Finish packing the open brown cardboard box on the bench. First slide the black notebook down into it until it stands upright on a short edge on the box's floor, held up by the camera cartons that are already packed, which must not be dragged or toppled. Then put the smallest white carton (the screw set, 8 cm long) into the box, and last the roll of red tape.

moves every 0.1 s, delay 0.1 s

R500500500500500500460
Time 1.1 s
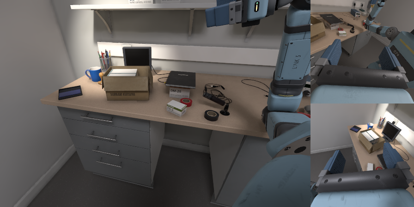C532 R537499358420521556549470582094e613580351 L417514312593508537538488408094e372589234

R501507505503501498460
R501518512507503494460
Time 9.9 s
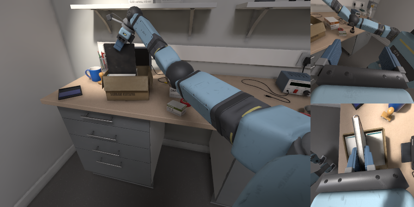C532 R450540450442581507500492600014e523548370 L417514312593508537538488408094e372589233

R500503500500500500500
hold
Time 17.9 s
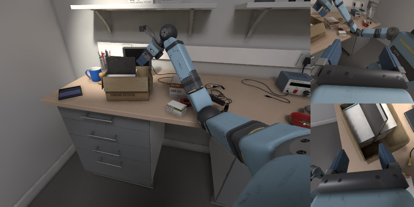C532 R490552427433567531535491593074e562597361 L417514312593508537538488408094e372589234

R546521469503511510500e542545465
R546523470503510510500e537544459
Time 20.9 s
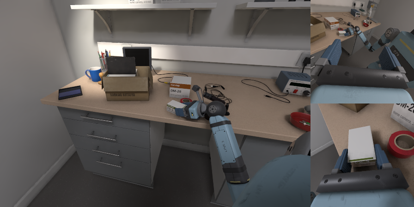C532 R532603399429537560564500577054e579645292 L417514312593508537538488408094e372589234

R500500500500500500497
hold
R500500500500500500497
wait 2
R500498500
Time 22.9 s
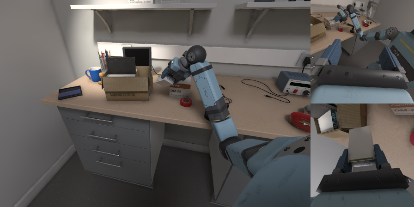C532 R514566415449574543582557500053e580610349 L417514312593508537538488408094e372589234

R480483517477522502500e503452533
R480484517478523501500e497452530
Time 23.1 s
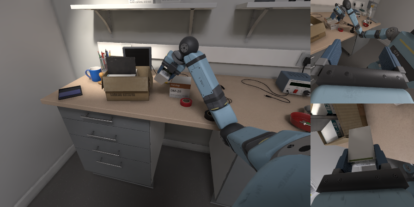C532 R510562419455581537580556476053e580599357 L417514312593508537538488408094e372589234

R480485516478525500500e492454527
R480485516479525500500e488455524
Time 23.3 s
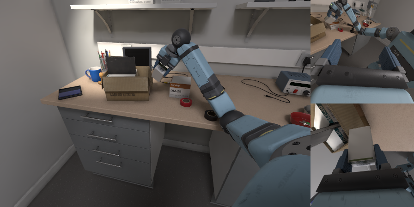C532 R506558422462587531573549452053e579588363 L417514312593508537538488408094e372589234

R480485516481525499500e484458520
R480486516482526498500e480457518
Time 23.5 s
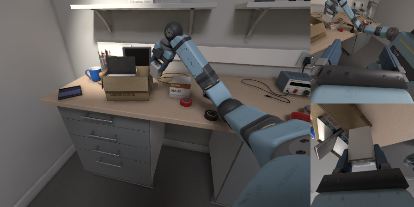C532 R502555426468591524562540432053e575579368 L417514313593508537538488408094e372589234

R479487516483527497500e478457516
R480487516484528496500e475457514
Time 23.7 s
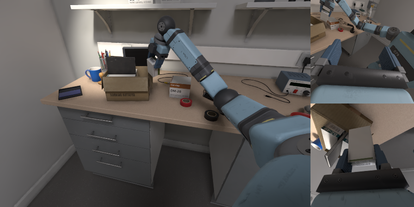C532 R497552430475595518547528416053e570570371 L417514312593508537538488408094e372589234

R480487516485528495500e473457511
R479488516486526495500e471457508
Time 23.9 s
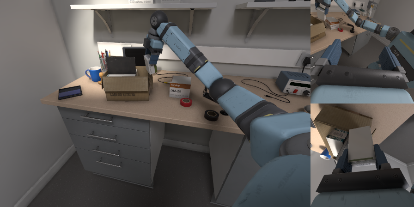C532 R493550433482598511528516405053e564560374 L417514312593508537538488408094e372589234

R480491516488523495500e471460505
R481496515491518496500e473468502
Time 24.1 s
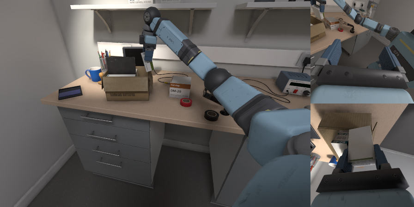C532 R489548437487599504511505401053e558551375 L417514312593508537538488408094e372589234

R481503515495511498500e474478501
R482507514498505499500e476487500
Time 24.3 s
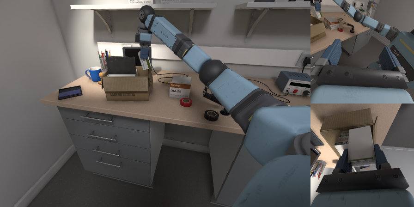C532 R485547441489599500501500400053e552545375 L417514313593508537538488408094e372589234

R489506509e486494499 Le500499500
hold
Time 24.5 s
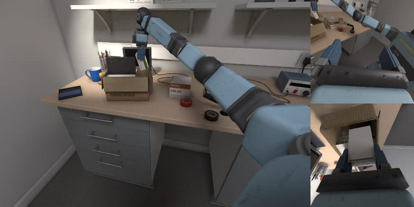C532 R482549443490599500500500400053e549544375 L417514312593508537538488408094e372589233

hold
hold
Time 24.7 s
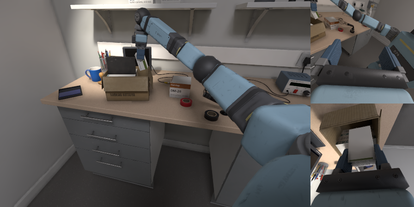C532 R482549443490599500500500400053e548544375 L417514312593508537538488408094e372589234

R499510500
R499520500
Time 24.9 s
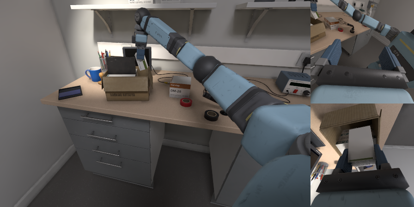C532 R482551443490599500500500400053e549545375 L417514313593508537538488408094e372589234

R500528500
R501531500
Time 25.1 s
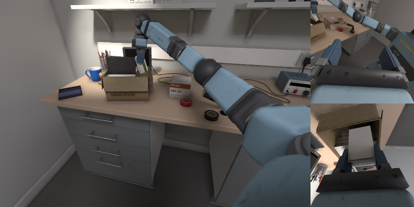C532 R482557443490599500500500400053e551548375 L417514312593508537538488408094e372589234

R501533500
R499533500
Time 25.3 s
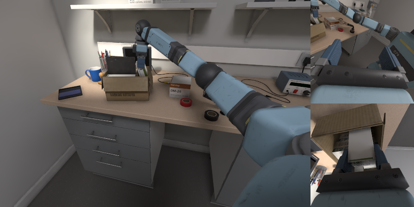C532 R482564443490599500500500400053e552552375 L417514312593508537538488408094e372589234

R499533500
R500533500
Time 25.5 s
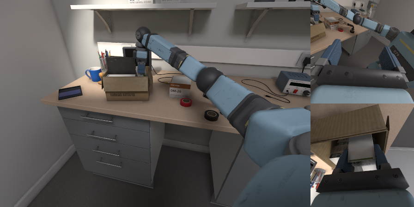C532 R482572443490599500500500400053e554556375 L417514312593508537538488408094e372589234

R501533500
R501533500
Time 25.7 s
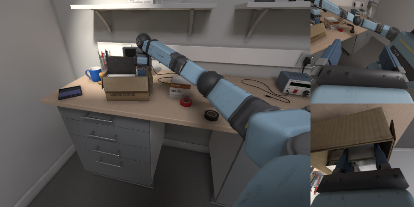C532 R482579443490599500500500400053e555560374 L417514312593508537538488408094e372589234

R500528499
R499521499
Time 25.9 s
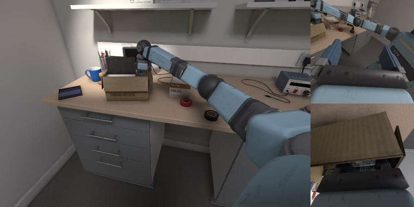C532 R482586443490599500500500400053e556562374 L417514312593508537538488408094e372589234

R500515500
R500511500500500500507
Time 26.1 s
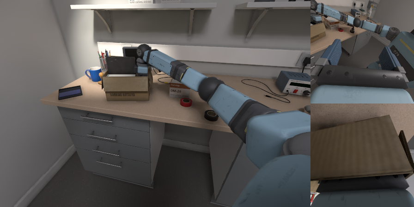C532 R482589443489599500500500400053e556564374 L417514312593508537538488408094e372589234

R500507500
hold
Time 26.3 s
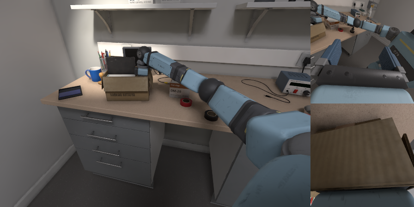C532 R482591443490599500500500400060e556565373 L417514312593508537538488408094e372589234

hold
R500497500
